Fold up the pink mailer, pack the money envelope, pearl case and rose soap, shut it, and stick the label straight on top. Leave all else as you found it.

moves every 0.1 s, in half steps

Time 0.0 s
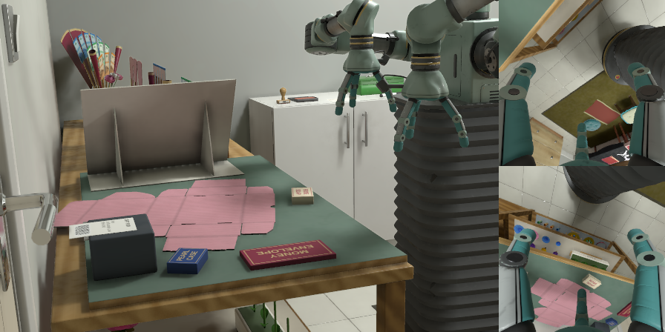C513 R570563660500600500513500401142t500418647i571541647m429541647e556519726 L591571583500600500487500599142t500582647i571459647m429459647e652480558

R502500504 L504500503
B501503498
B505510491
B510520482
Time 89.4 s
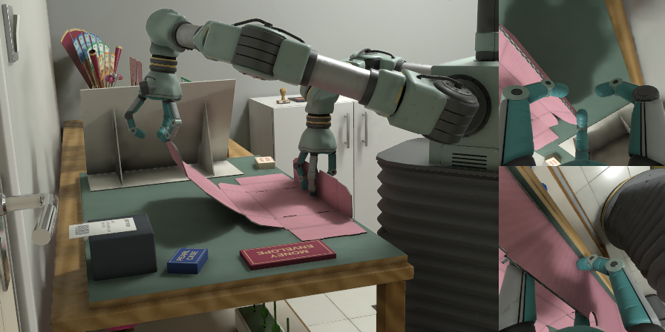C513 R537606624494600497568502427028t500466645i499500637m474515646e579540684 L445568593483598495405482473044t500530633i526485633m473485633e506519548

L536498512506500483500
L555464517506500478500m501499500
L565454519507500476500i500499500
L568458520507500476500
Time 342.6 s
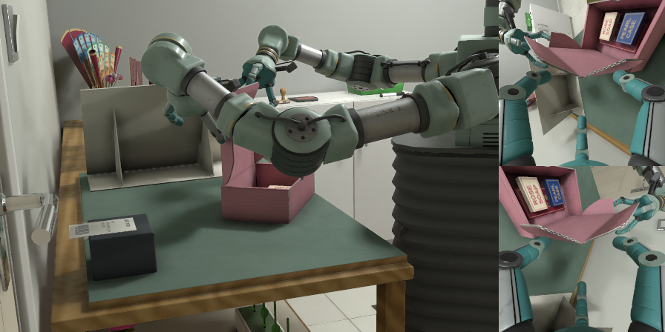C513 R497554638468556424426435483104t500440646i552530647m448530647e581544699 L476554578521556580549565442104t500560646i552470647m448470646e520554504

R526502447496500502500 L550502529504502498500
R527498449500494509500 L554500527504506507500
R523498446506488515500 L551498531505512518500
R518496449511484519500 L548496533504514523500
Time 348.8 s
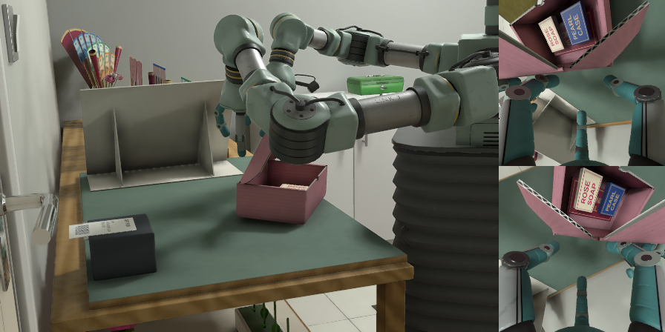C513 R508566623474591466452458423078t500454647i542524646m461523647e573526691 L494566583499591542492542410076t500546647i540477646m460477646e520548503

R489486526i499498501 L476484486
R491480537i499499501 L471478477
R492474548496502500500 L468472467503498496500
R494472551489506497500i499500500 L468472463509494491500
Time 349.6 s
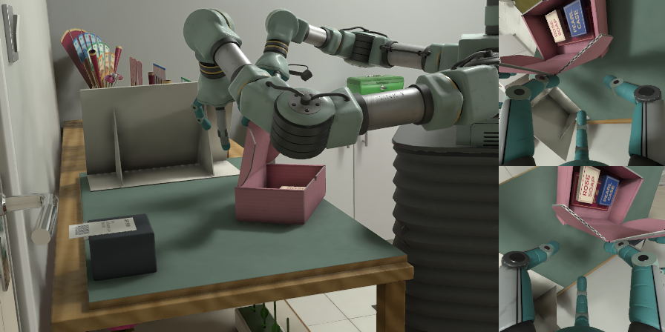C513 R505559635475585454446448434076t500454647i540523647m461523647e579528697 L485559574508585552504552415076t500546647i540477646m460477646e521546498

R511482533455518488500 L492482468531480465500
R511480533455518488500 L493480467531480465500
R511480533455516488500 L494482469531480465500
R510482531455516488500 L493482467531480465500
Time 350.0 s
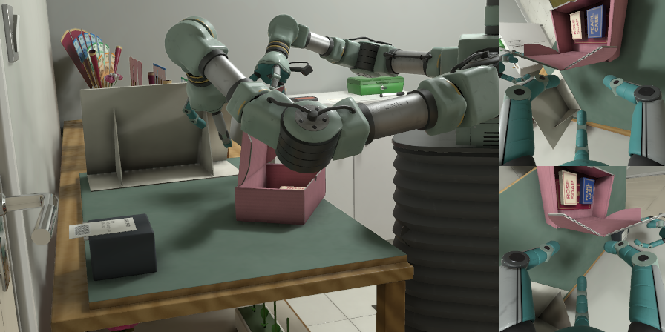C513 R507556640474572436437437455076t500454647i540523647m461523647e584536702 L484556569517572567525563426076t500546647i540477646m460477646e523551494

R510482531455516488500 L492482468531480465500
R510484531456516490500 L493482470529482466500
R508486523468512492500 L497486479520488475500
R507492512482508496500 L500492488
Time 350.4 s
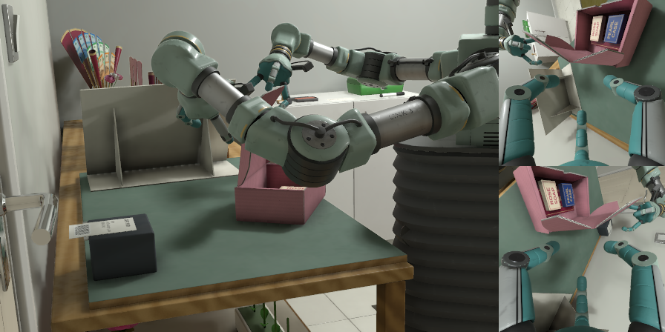C513 R508553645472557423430433477076t500454647i540523647m461523647e589543706 L482553564521556580545567441076t500546647i540477646m460477646e525556492

L503496496504498495500
L502498499
R502498499
hold
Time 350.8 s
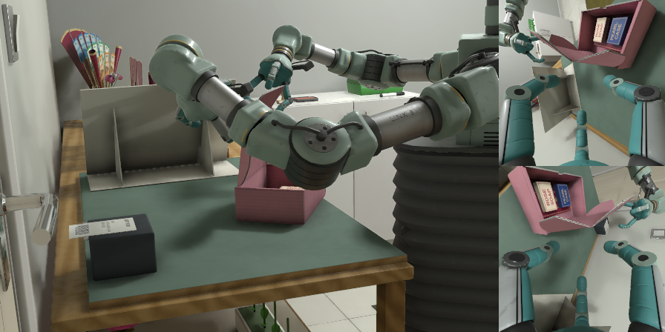C513 R508553645471554421429433480076t500454647i540523647m461523647e590544706 L482553564522554581547567442076t500546647i540477646m460477646e525556491

R505502493503500501500 L509500504498498501500
R509506479507504501500 L520506512493492504500
R514512463510508501500 L531512519489488506500
R516514455513510502500 L539516524488486507500
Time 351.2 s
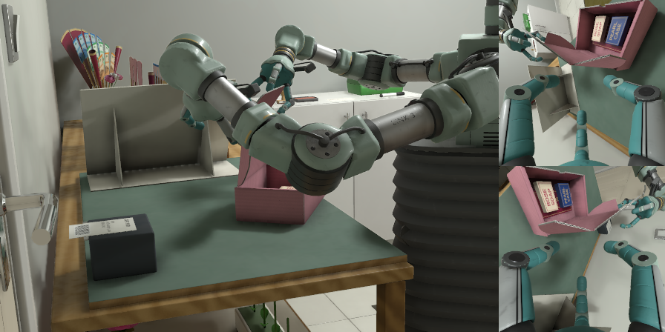C513 R509555642469557424429433479076t500454647i540523647m461523647e591544706 L485555566517558580548566442076t500546647i540477646m460477646e526558490

R514516456515514498500 L540516526485484502500e506528503
R511514462515518490500 L532514526481482494500
R508510468511520483500 L524510523481480490500
R506506478506518481500 L518508515484482488500
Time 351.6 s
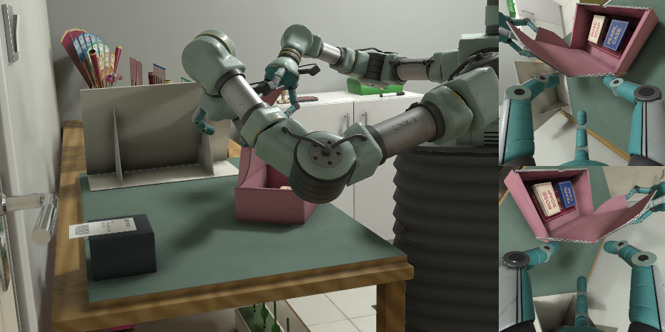C513 R510557636465565432423439481076t500454647i540523647m461523647e590543706 L490558569511565575555559441076t500546647i540477646m460477646e527562491

R507504487500516484500 L514504508491486489500
R509502484500508488500e479530482 L512502505496488489500
R508500482500506491500e463580461 L511502503499488489500
R508504489496512489500e452630437 L511504503498488488500
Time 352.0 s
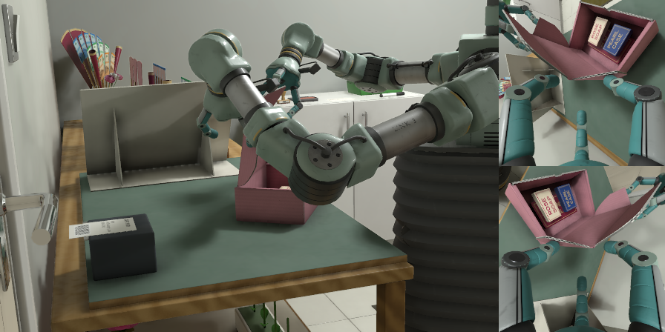C513 R511558633467567434418445485076t500454647i540523647m461523647e587546704 L491559570510567574563553444076t500546647i540477646m460477646e527563491

R506508494490522482500e448652414 L512508505499482482500
R510512492483530477500e451650399 L517510511501478477500
R509514484479528478500e457628398 L523510517505478477500t500501500
R509512475479524482500t500501500e468602405 L523508521509482479500
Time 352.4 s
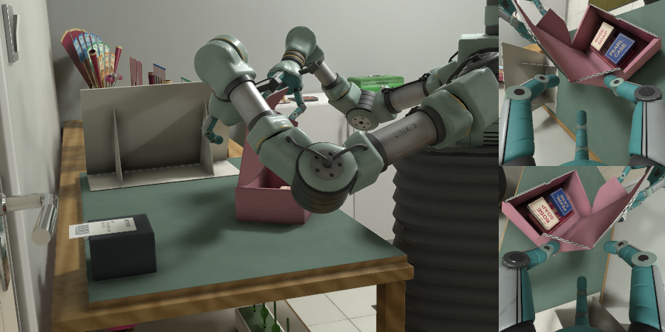C513 R512560631464565433411454502076t500454647i540523647m461523647e580570690 L493560572509565575575545452076t500546647i540477646m460477646e528566492

R506508469484516491500e477570426 L522504524
R502504467e481542444 L520500528506494494500
R500500466500502504500e482518464 L519498531500500504500
R496496468508496507500 L515496531497502511500
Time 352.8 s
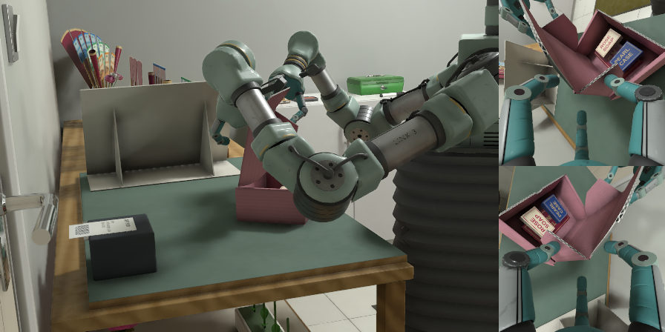C513 R512561626462563432411456509076t500455647i540523647m461523647e576579680 L496561576509563577578544455077t500547647i540477646m460477646e529571494

R498494476509496509500 L511494524497504511500t500499500
R498496485 L508496514498502508500
hold
R501498497500500500500t500499500 L504498503t500498500
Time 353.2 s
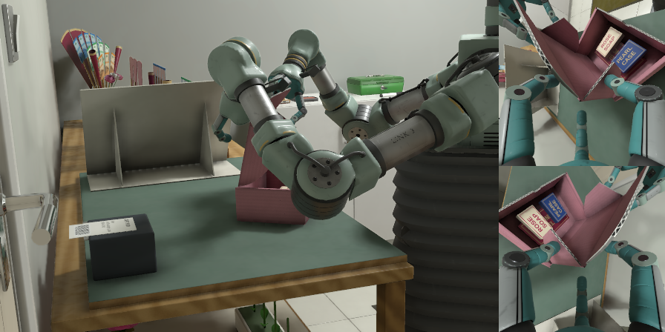C513 R511561624462564434412453505076t500455647i540523647m461523647e575578678 L497561578507564576575547454077t500547647i540477646m460477646e528570495

hold
hold
R509500495495488507500 L510500501508512502500
R516504491490474515500 L519502501517524506500
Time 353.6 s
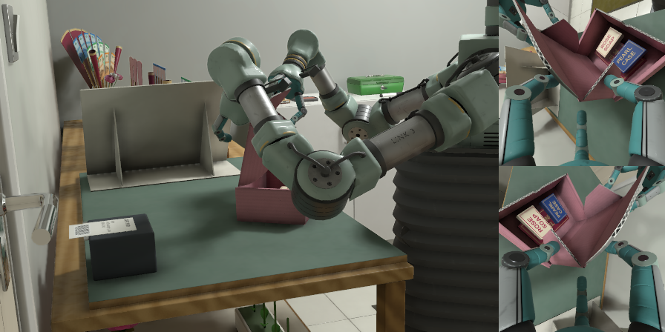C513 R512561623463563432412452503076t500454646i540523647m461523647e574578678 L498561578509563577574548452076t500546647i540477646m460477646e528570495

R519506489486464519500 L527506499524534510500
R521506488485460522500 L530506500526538511500
R520506487487458521500 L528506501524542510500
R520508487487458518500 L526506502520544507500
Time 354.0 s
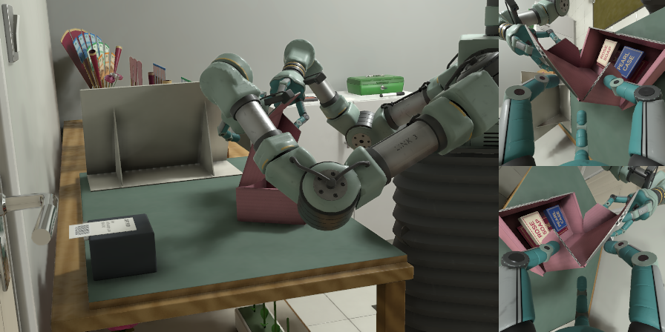C513 R515562621472555421419443490076t500454646i540523647m461523647e577582677 L502562578521554582561558446076t500546646i540477646m460477646e530575495

R518508488488456516500 L524508503517544506500
R518508488490456515500 L523508504515544506500
R518508488490454515500 L523508504515544506500
R517508486490454515500 L523506505516544507500
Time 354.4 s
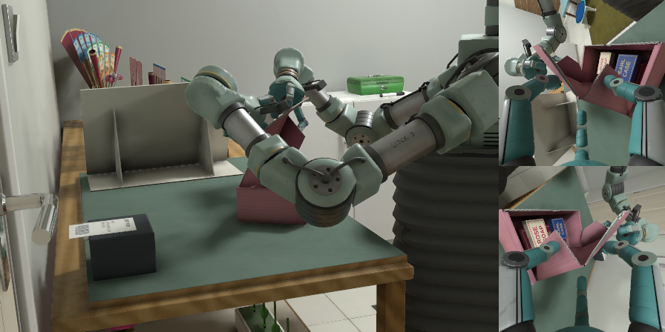C513 R518564619491547412430434472076t500454646i540523647m461523647e576582677 L506564578542547578542566437076t500546646i540477646m460477646e529574496

R518508488492454514500 L523508505516546507500
R520508487494454515500 L525508504514546508500
R520508487495456516500 L524508503512546509500
R520510487495456516500 L524510503511544512500
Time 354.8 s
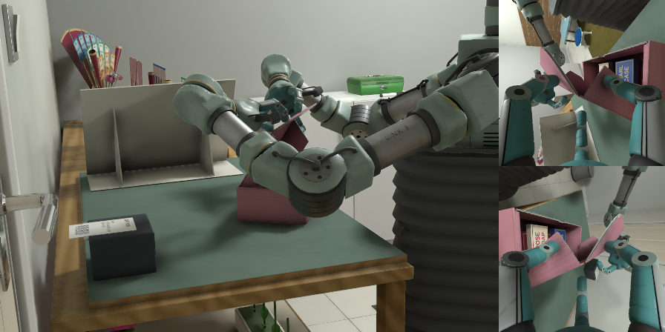C513 R521565617510544411445428458077t500453647i540523647m461523647e574578678 L510565578559544568521572434076t500546647i540477646m460477646e526570500

R520510487497456515500t500501500 L524510503511544512500
R522510486497454515500 L526510502511544512500
R522510486502456520500t500502500 L527510503509542516500
R524512485506460524500 L529510502506540524500
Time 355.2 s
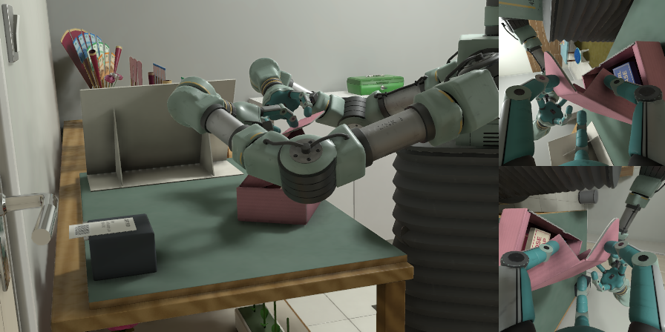C513 R525568615529546416465423446077t500453646i540524647m461523647e571572677 L514568578571545554500577436076t500546647i540477646m460477646e524565503

R525512484511464528500 L531512503505536529500
R525512484515470528500 L531512503502532533500
R520508487519484526500e492482498 L525508504497516531500
R512504489522500520500t500503500i500499499 L517504506491500530500
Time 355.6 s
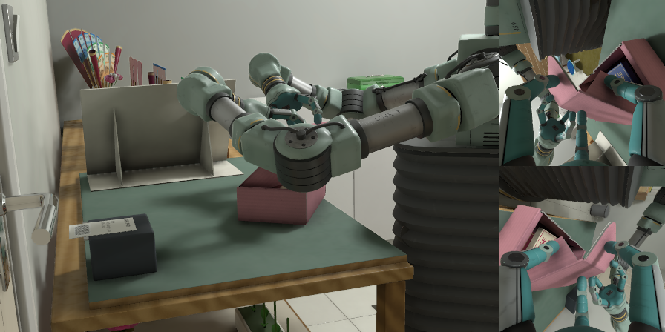C513 R528570613533558425485425435077t500453647i540524647m461523647e569567678 L518570578569558543476575438077t500547647i540477646m460477646e522560504

R506502490525512516500 L511502508488488527500e503504494
R503500489526518513500 L509500509487482526500
R504500491525520512500i500499500 L508500507486480524500
R501500490525520512500t500504500 L507500508486480524500
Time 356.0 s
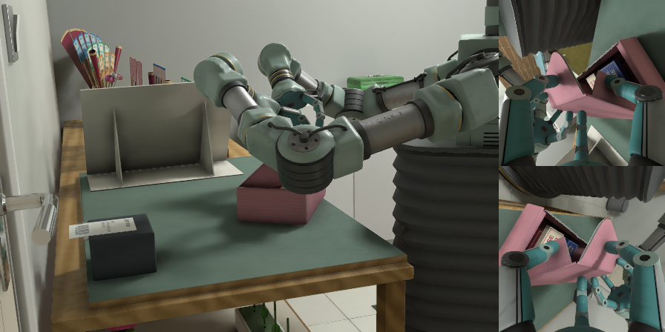C513 R528571611522570432484434427077t500453647i540523646m461523647e569566678 L518571579556570544472566430077t500547647i540476646m460477646e522561502

R501500490525520512500 L507502508486480524500
R501500490527520512500 L506502511484480525500t500497500
R501500490527520512500t500504500 L506502511484480525500i499501500
R500502491526518511500 L506502511483480523500
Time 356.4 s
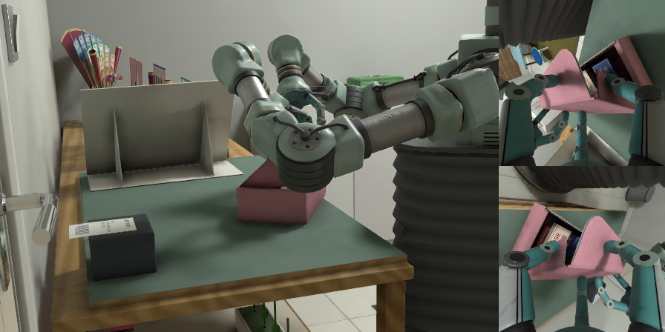C513 R528572610510581442480445419077t500454647i541523646m461523647e568564678 L519572580541581543472555422078t500547647i541477646m460477646e523560501

R498502492525518509500i499499501 L506502511483482523500t500496500
R498502492526520506500 L503502510482482521500i498501501
R496502493526520506500i498500501 L501502511481480520500
R497504495525520504500 L501504511480480518500t500496500i497501501
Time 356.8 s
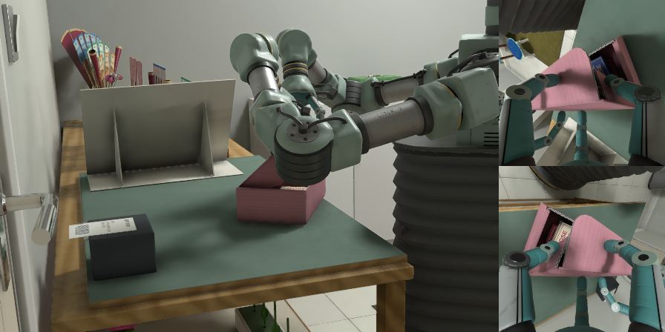C513 R527573609501589454473456414076t500454647i541522647m461523647e567561678 L519573581527589537475544414077t500547647i541478647m460477646e522557502

R498502496520514503500
Ri497501500 L501500506492492507500t500496499
Li497499500
Rt500503499 L502498504498498501500t500496499i497498500
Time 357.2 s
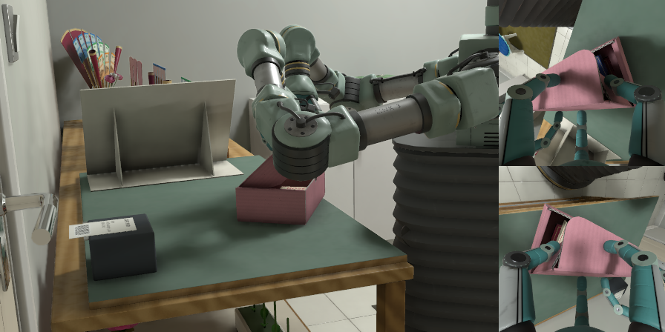C513 R526573609499592460469462413076t500454647i540522647m461523647e565558677 L518573582522591534478539411076t500546647i541479647m460477646e521555504

R500498500
hold
Ri498501499
R499500498504506500500 L502500504496496502500i497498499
R496504497513514499500 L500504504489488506500i497497499
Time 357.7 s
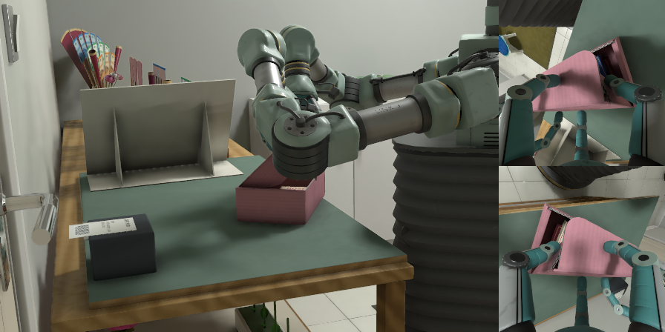C513 R526573609499592461468462413075t500454647i540522646m461523647e565558677 L518573582521592534478538410075t500546647i540478647m460477646e521555504

R495508498522522499500i498502500e488470491 L498506505482480510500
R495510498525530500500e487458493 L498508505482474512500
R496514500523530505500e494466501 L497508504482472512500
R502520499519526514500t500502500e500478509 L497510504485470515500
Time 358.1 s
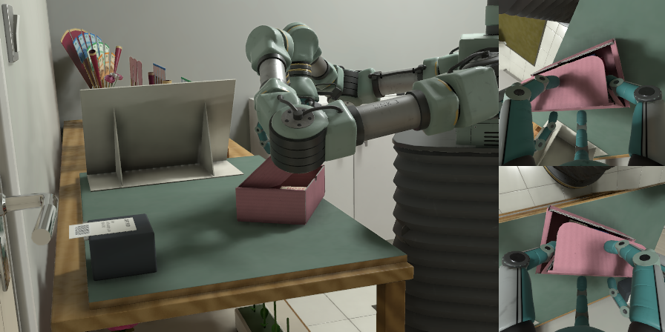C513 R525575609494596473457473414076t500455646i541523646m461523647e563552676 L518575582512595527487529405075t500545646i539476646m460477646e520552506

R509526500516518525500i497502501e507500512 L501514502492474518500i498499501
R517532498514510533500 L509520500499482523500i499500501
R521536497513504536500t500501500 L516526496505492529500
R521538497512500539500 L519528494508498532500
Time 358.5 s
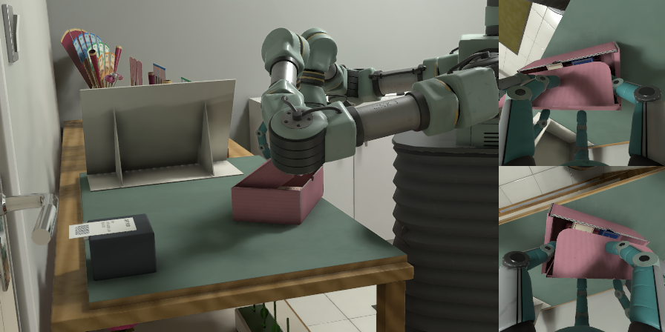C513 R527580609477596482455473415077t500455646i540525647m460523647e565553678 L518578582498597526495525403075t500545646i539477647m460477646e520554505

R517532498511498533500i497499500 L519528494508500535500i499499500
R511522499i497498500 L518530495508502535500t500498500
Rt500501500i497497500 L514524497507502528500
Rm501499500 Li499500500
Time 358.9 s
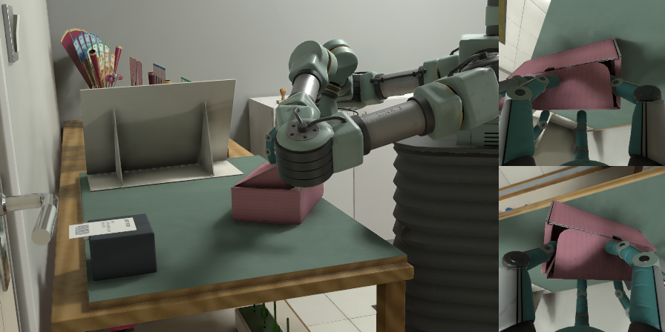C513 R528584609464592486459471413077t500454647i540525647m459524647e566555679 L520583581479593530489528405075t500545647i539476647m460477646e522558501

Rt500501500i497497500 L504506500502500508500
Ri497496500 L503502501
Lt500499500i500501500
Rm502499500 Lm502501501
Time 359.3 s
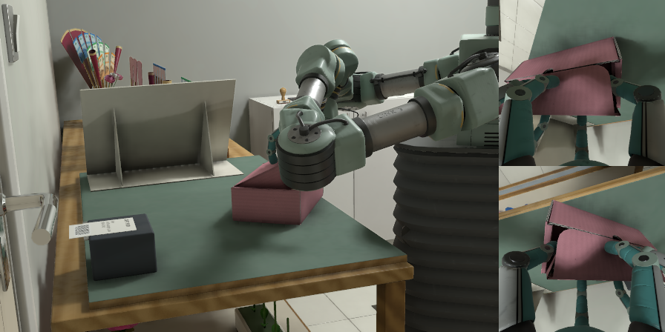C513 R528584609463592486460471413077t500454647i540524647m459523647e566555679 L520584581476592532488529405076t500545647i539476647m459476646e523559500

R502500504502500499500t500496500i501499500m498501500 L503500501497502499500t500504500i503499500m498499501
R504500507506492494500t500493500i503500500m496502500 L499502494492512498500t500507500i506498500m496498501
R505502513512482489500t500493500i504501500m495503500 L493502488482524496500t500507500i506497500m495497500
R505502518516476484500i504501500m496502500 L490502482477532495500t500504500i503499500
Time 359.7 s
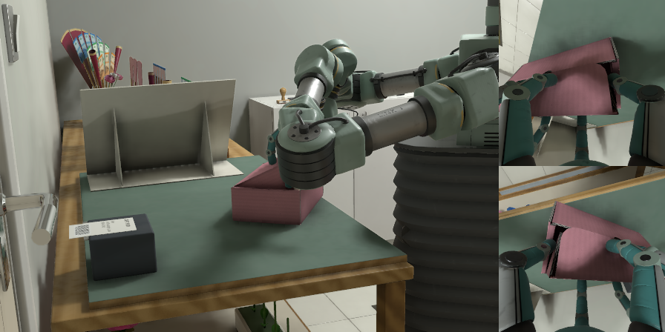C513 R529584609466593488462474411087t500447647i544525647m456525647e566554679 L520584580478593529483526405087t500552647i544474647m455474647e522558500

R506502519518474483500i501500500m498501500 L489500481475536496500t500502500
R507502521516472484500t500501500 L492502482479536495500t500499500
R509504520513470486500i499500500 L493504483482534496500t500495500i494504500m506504500
R507508517509468488500i498500500 L496508484484532495500t500493500i492505500m509506500
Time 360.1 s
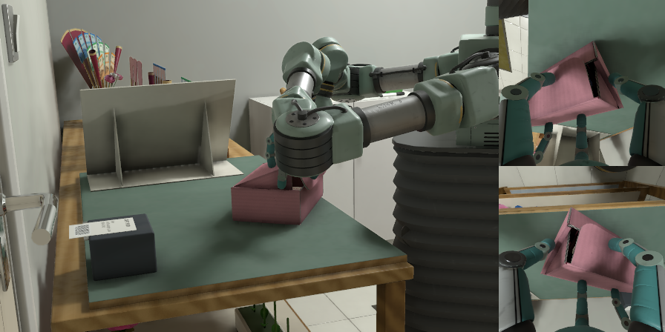C513 R530585613476597492475486404091t500447647i547526647m453528647e565549680 L518585577486597521464515408090t500552647i546474647m453472647e522553499

R507510512506470490500t500501500m502498500 L498510488486530496500i492504499
R507512508503476489500 L501514490489524492500t500503500i501499500m501501500
R506514503502482487500 L503516494491518491500
R507516501501490486500 L505516497491510489500t500504500i503498500
